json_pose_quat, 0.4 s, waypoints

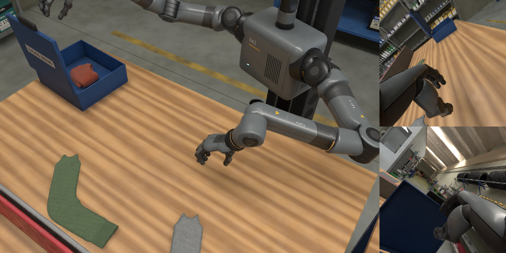R 689 -553 346, 59 3 -81, 81 7 59, 40, tips 17 19 123, 26 75 125, 6 75 125, -15 76 121. L 523 197 114, -1 0 -100, -45 89 0, 50, tips 17 -14 123, 27 -80 125, 6 -80 124, -16 -80 121. Base. Camera 1040 746 1045, -41 -55 -72, -80 60 -1
{"right": {"position": [0.689, -0.553, 0.346], "rotation": [0.215, 0.646, 0.697, 0.223], "gripper": 0.040, "thumb": [0.017, 0.019, 0.123], "index": [0.026, 0.075, 0.125], "middle": [0.006, 0.075, 0.125], "ring": [-0.015, 0.076, 0.121]}, "left": {"position": [0.523, 0.197, 0.114], "rotation": [0.004, 0.232, -0.973, -0.001], "gripper": 0.050, "thumb": [0.017, -0.014, 0.123], "index": [0.027, -0.080, 0.125], "middle": [0.006, -0.080, 0.124], "ring": [-0.016, -0.080, 0.121]}, "base": [0.000, 0.000, 0.000]}

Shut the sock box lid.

{"right": {"position": [0.757, -0.537, 0.399], "rotation": [0.271, 0.666, 0.644, 0.260], "thumb": [0.017, 0.019, 0.124], "index": [0.026, 0.075, 0.124], "middle": [0.006, 0.075, 0.124]}, "left": {"rotation": [0.005, 0.232, -0.973, 0.000]}}
